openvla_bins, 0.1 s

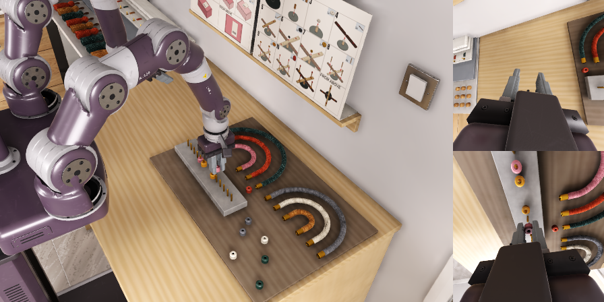R -28 47 1248, 0 74 67, 86 -34 37, 18. L -203 -259 1428, 49 20 85, 30 88 -38, 36. Base. Camera 973, 0 -74 -67

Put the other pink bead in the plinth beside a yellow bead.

128 131 131 128 128 128 33 128 128 128 128 128 128 97 128 128 128
